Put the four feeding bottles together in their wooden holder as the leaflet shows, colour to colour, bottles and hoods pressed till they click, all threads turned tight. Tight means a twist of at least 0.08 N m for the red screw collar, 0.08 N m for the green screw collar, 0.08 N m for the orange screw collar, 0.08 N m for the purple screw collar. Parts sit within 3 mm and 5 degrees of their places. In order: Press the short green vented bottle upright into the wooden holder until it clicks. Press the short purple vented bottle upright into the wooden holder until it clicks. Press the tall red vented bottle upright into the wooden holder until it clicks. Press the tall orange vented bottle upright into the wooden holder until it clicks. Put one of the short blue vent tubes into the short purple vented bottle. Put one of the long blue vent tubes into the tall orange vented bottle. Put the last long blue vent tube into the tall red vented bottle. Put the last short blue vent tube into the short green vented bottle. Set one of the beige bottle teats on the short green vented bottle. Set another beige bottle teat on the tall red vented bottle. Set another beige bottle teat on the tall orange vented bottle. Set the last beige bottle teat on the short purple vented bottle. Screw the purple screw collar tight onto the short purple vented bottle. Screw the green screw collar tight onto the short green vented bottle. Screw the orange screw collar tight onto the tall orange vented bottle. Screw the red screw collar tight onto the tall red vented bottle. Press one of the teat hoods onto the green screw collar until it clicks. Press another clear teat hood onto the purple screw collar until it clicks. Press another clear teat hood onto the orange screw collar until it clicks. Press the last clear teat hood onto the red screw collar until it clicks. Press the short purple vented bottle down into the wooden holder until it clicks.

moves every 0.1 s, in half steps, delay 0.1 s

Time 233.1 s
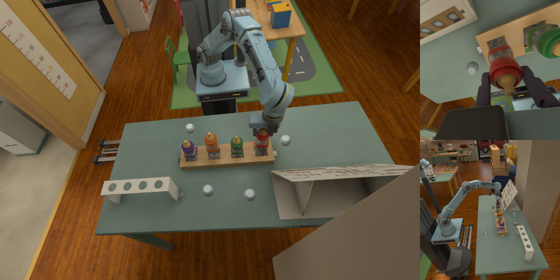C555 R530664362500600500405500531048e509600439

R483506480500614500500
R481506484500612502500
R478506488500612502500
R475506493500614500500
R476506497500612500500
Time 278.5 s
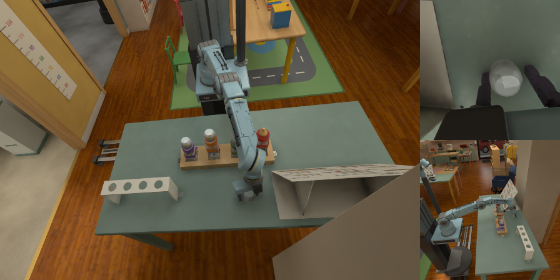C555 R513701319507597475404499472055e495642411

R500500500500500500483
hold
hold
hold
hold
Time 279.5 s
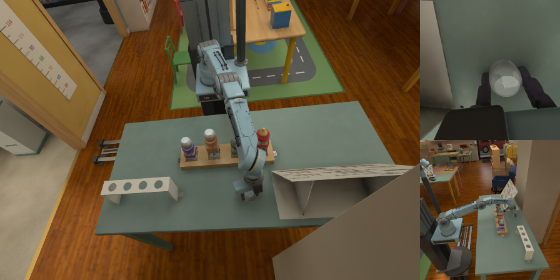C555 R513701319507597475404499472044e495643411

hold
R500478500
R502454502500502500500
R502428509500506500500
R505414515500508500500
R509408524500508500500
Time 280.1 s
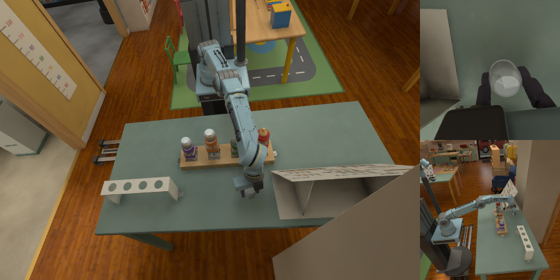C555 R514692319506597475403499474044e495638412

R512410531502508500500
R515410540502510500500
R517412548500510500500
R518418553500508502500
R522422555500508502500
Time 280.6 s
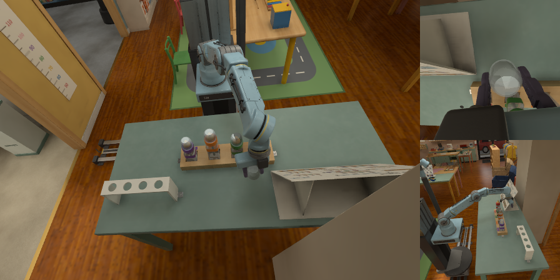C555 R518664330504597474401499484044e499613425

R523428560502508500500
R524430566502508500500
R527438571500510500500
R530446577500510500500
R531472580500508500500
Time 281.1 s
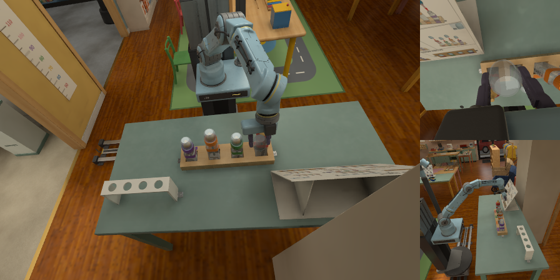C555 R524645348501596474400499492044e503593443

R528500575502508500500
R520522555502506500500
R510536531500504500500
R504526511
R502508502500502500500
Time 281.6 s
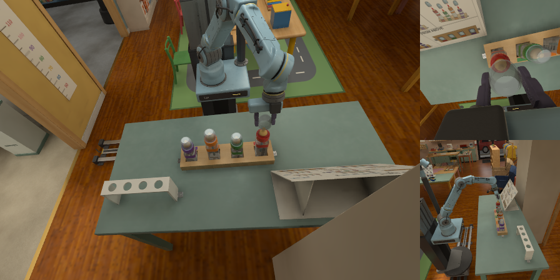C555 R530648363500597474400499498044e504586453

hold
hold
hold
R498516500
R498534500500498500500
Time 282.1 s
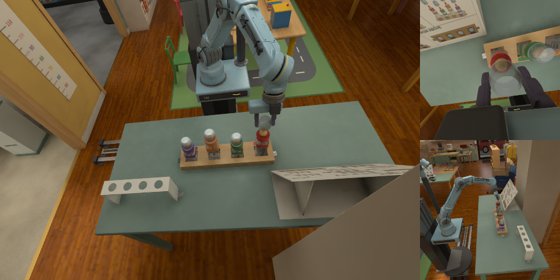C555 R530650363499597474400499499044e505586453

R500540500
R500534500
R500526500
R500522500
R500516500
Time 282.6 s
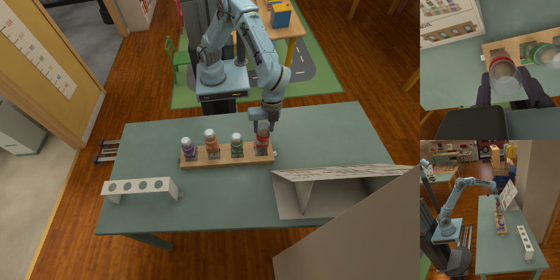C555 R530659363500597474400499498044e505587451

R500512500
R500516500502500498500
R502522500505500497500
R502532502
R502540502505502497500
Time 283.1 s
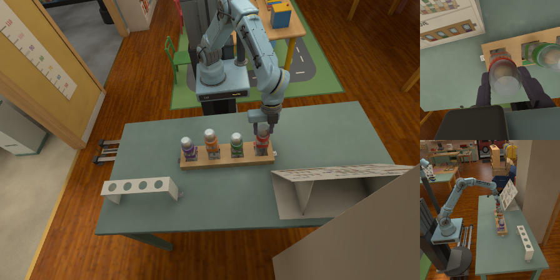C555 R530660363500597474400499498044e505588450

R502540500507502495500
hold
hold
R502524500505500497500
R500508500502500498500
R500500500500500500500
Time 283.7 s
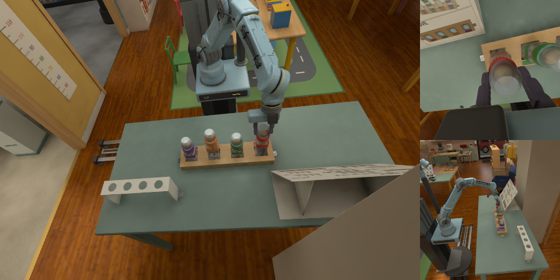C555 R530660363500597474400499498044e505588451

R500494500
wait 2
R500498500
R500502500
hold
R500502500500500500511
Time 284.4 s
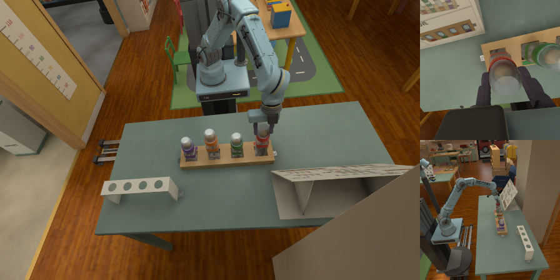C555 R530660363500597474400499498044e505588451

hold
hold
R500502500
hold
hold
R504480503
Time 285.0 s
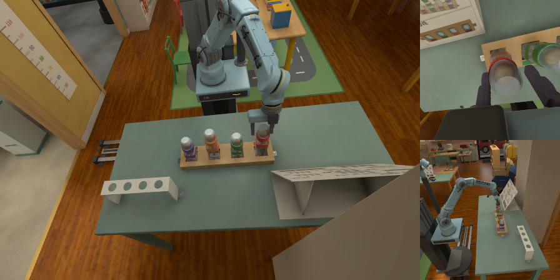C555 R530661363500597474400499498055e505588451

R505456505
R498432508505508495500
R487422506513516488500
R463418501518522483500
R443426499520526482500
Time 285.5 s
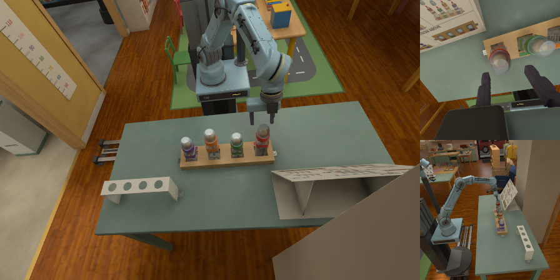C555 R528645364504598480400505507055e503585452

R425436495520528480500
R416450494520530480500
R408462492520530482500
R404472491520528482500
R402480491520528480500
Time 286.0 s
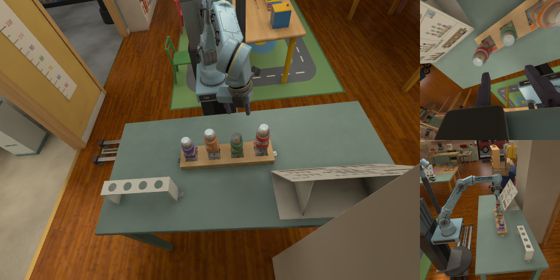C555 R506630363518598495409519536055e490585447

R398488490520530480500
R398498490520528480500
R402506491520528480500
R400514489522530480500
R404520489520528482500
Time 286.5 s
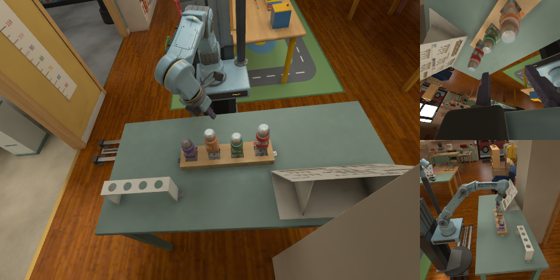C555 R476629360540592507430525566055e470593436

R404530489520528480500
R410538490520528480500
R416550490520528482500
R422560491520528482500
R428570492520530480500e450554474
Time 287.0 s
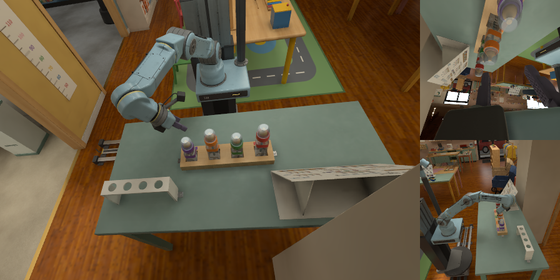C555 R451641358558581511455521587055e451606428

R436580492520530480500
R455584491520528482500
R466590495520528482500
R476598495520530482500
R489594496518528481500
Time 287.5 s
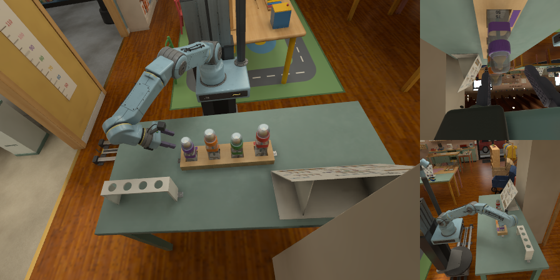C555 R439665356575566506485508598055e442620422

R496578497515522485500
R500556500512516490500
R502528500507510495500
R502510500
hold
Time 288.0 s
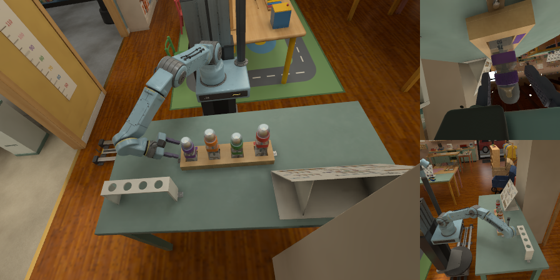C555 R439678355581559501498500600055e441625420

hold
R526514501
R551530502498498502500
R557534501
R540530504500500500500
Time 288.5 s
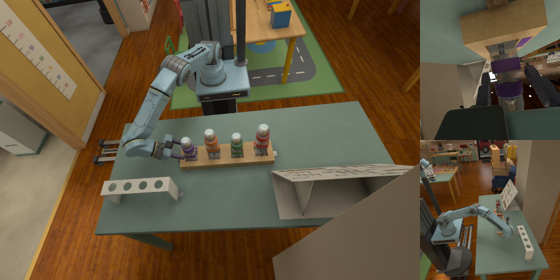C555 R446683356581559502497501600055e445623419

R526520505
R515510505
hold
hold
R500500500500500500485
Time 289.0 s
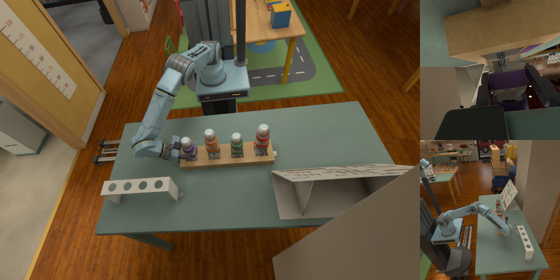C555 R451686357581559501498501600055e450622418

hold
hold
hold
hold
hold
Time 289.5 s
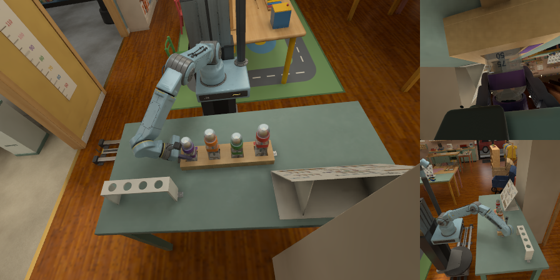C555 R451686357581559501498501600047e450622418

R500502500
R500510502500500502490
R500520502
R499530504499498504500
R499540504499498506500
R499540504
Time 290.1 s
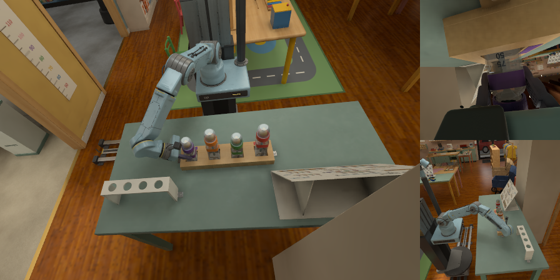C555 R451687357581559501498501600047e450623418

hold
hold
R500522502497498504500
R500506500498498502500
R500498500
R500494500500498500500e506498499
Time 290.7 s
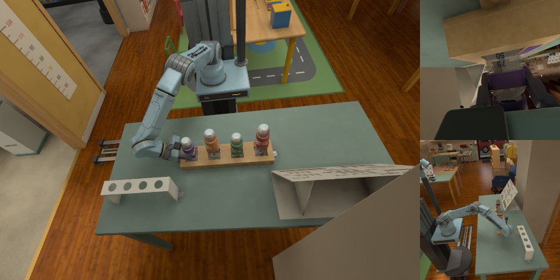C555 R451687357581559501498501600047e450622419

hold
hold
hold
R498498500
R498502498
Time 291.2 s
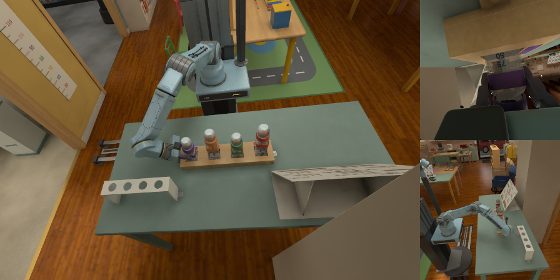C555 R451687357581559501498501600047e451622418

hold
R500502498498498500510
hold
hold
hold
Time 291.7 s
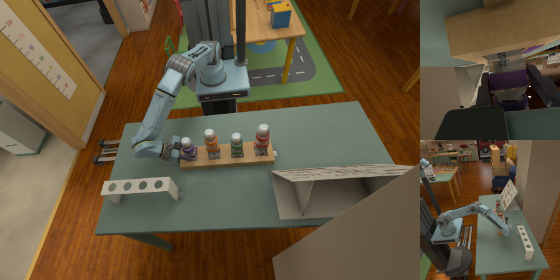C555 R451687356581559501497502600057e451623418

hold
hold
R482488497
R463474493
R444460495
R436446495
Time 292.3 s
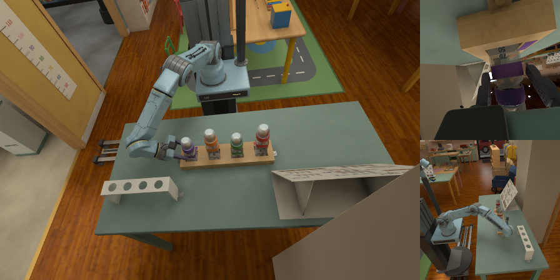C555 R444682355581559502497501600057e445624419

R449428492
R473416484
R496412477
R507414475
R513434476
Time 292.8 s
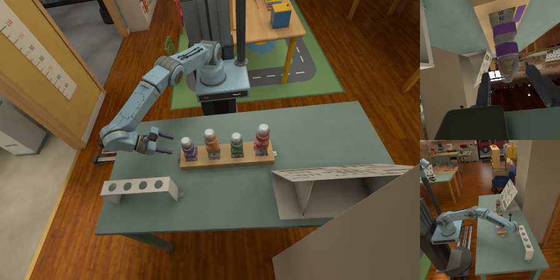C555 R437661351580559501497501600057e437625421

R514456478
R509480485
hold
hold
hold
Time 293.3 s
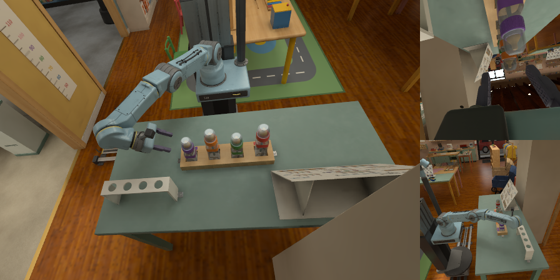C555 R439653348581559501497501600057e435631420

hold
hold
hold
hold
hold
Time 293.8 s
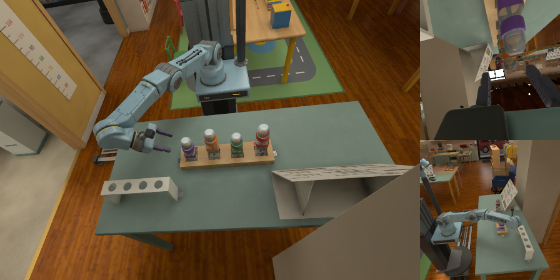C555 R439653348581559501497501600057e435631420

hold
hold
hold
hold
hold
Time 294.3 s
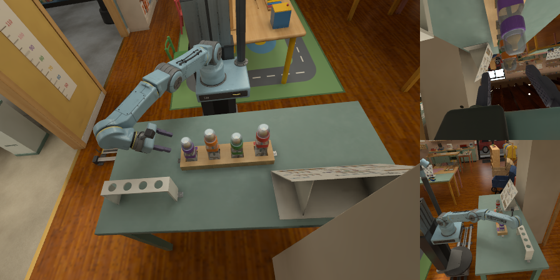C555 R439653348581559501497501600057e435631420

done
